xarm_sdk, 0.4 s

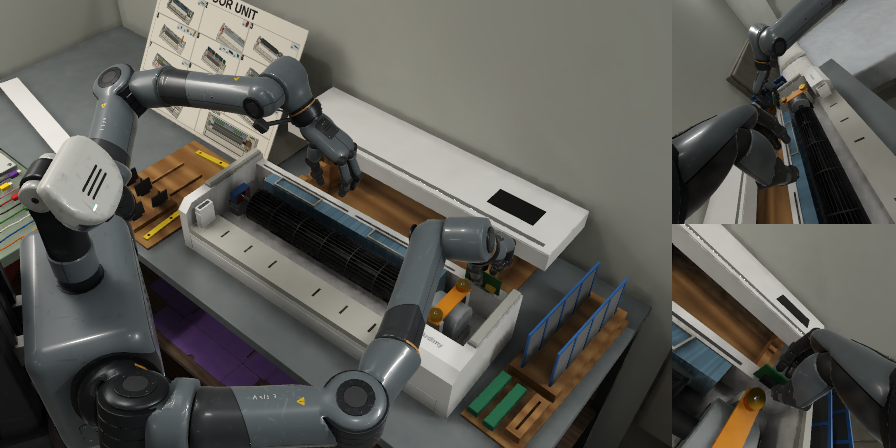R 741 -16 152, 7 0 -100, 84 54 6, 20, tips 17 28 123, 25 65 125, 6 65 124, -13 40 65. L 514 209 255, 3 0 -100, -66 75 -2, 35, tips 17 -21 124, 26 -73 125, 6 -73 124, -13 -41 66. Base. Camera 172 -793 1165, 24 68 -69, 94 -33 0
right.set_servo_cartesian([740.8, -16.4, 152.1, 176.4, 2.2, 122.8])
right.set_gripper_position(180)
right.move_thumb(16.7, 27.7, 123.5)
right.move_index(25.1, 64.6, 124.6)
right.move_middle(5.6, 64.6, 124.4)
right.move_ring(-13.1, 40.1, 65.2)
left.set_servo_cartesian([514.5, 209.5, 255.0, -178.8, 1.5, -138.6])
left.set_gripper_position(313)
left.move_thumb(16.7, -20.7, 124.1)
left.move_index(25.9, -72.6, 124.8)
left.move_middle(5.6, -72.6, 124.4)
left.move_ring(-13.1, -40.5, 66.5)
base.move(0.0, 0.0, 0.0)

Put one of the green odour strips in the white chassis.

right.set_servo_cartesian([741.0, -16.3, 162.1, 176.4, 2.2, 122.8])
right.set_gripper_position(177)
right.move_thumb(16.7, 28.3, 123.5)
right.move_index(25.2, 64.1, 124.8)
right.move_middle(5.6, 64.7, 124.3)
right.move_ring(-13.2, 40.2, 66.5)
left.set_gripper_position(315)
left.move_thumb(17.2, -20.7, 123.6)
left.move_index(26.3, -72.8, 124.9)
left.move_middle(5.6, -73.4, 124.2)
left.move_ring(-13.2, -40.5, 66.6)
base.move(-0.1, 0.0, 0.0)
